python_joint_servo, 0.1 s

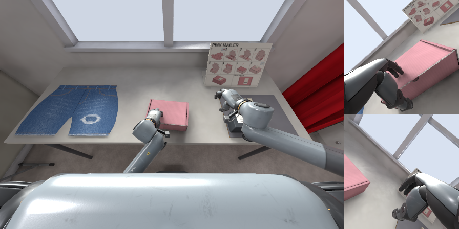R joints -11 84 -28 137 -6 -39 81, 478 -246 195, 34 5 -94, 93 15 35, 51, tips 16 13 124, 27 81 125, 6 81 125, -16 81 121. L joints -17 14 -42 124 -26 -63 36, 425 77 86, 16 -2 -99, -98 10 -16, 73, tips 16 -2 123, 28 -91 125, 6 -93 124, -17 -91 121. Torso joints 669. Base. Camera 114 0 669, 53 0 -85, 0 -100 0
right.servo_j([-0.187, 1.466, -0.488, 2.384, -0.105, -0.679, 1.422])
right.gripper.move(0.051)
right.move_thumb(0.016, 0.013, 0.124)
right.move_index(0.027, 0.081, 0.125)
right.move_middle(0.006, 0.081, 0.125)
right.move_ring(-0.016, 0.081, 0.121)
left.servo_j([-0.304, 0.244, -0.725, 2.161, -0.455, -1.097, 0.628])
left.gripper.move(0.073)
left.move_thumb(0.016, -0.002, 0.123)
left.move_index(0.028, -0.091, 0.125)
left.move_middle(0.006, -0.093, 0.124)
left.move_ring(-0.017, -0.091, 0.121)
torso.move(0.669)
base.move(0.000, 0.000, 0.000)

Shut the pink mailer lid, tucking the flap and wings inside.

right.servo_j([-0.171, 1.465, -0.498, 2.380, -0.093, -0.682, 1.416])
right.move_thumb(0.016, 0.014, 0.124)
right.move_middle(0.006, 0.080, 0.125)
left.servo_j([-0.279, 0.234, -0.711, 2.157, -0.388, -1.162, 0.597])
left.gripper.move(0.071)
left.move_thumb(0.017, -0.003, 0.123)
left.move_middle(0.006, -0.088, 0.128)
torso.move(0.668)
